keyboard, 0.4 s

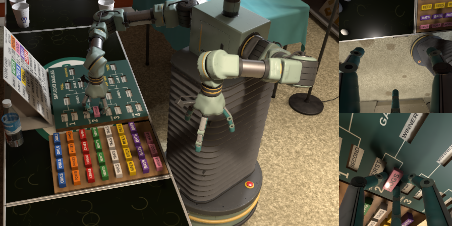R -251 1194 1477, -1 100 0, 96 1 27, 32, tips 0 -29 146, 17 13 145, -17 13 145. L 152 885 1013, 0 100 0, -65 0 76, 142, tips 0 82 147, 71 -41 147, -71 -41 147. Base. Camera 1928, 3 63 78, 100 -5 0

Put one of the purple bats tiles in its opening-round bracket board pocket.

R> d1 r11 z12 thumb 0 1 0 index 7 1 1 middle -7 2 1
